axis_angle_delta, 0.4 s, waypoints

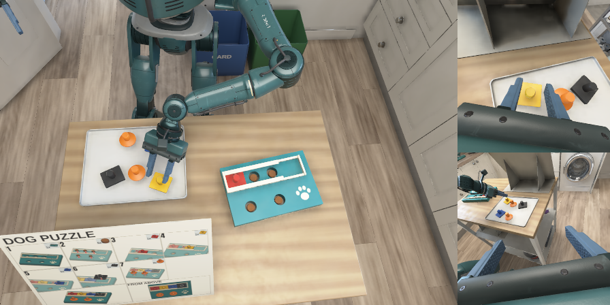R 288 -392 243, 68 53 -51, 62 -79 0, 110. L 569 64 68, 67 -21 -71, -30 -96 0, 40. Base. Camera 833 237 876, -41 3 -91, -8 99 7

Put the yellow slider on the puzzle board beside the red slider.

right position: 0.0 0.0 0.0
left position: 0.0 0.0 -3.6; gripper: 0.0
base: 0.0 0.0 0.0
